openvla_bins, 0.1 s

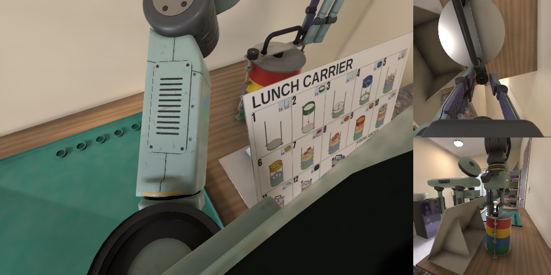R 250 -258 428, 0 57 82, -20 -80 56, 31. Base. Head -33 55. Camera 437, 0 -58 -82

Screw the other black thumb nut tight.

128 128 128 129 104 95 85 128 128 128 128 128
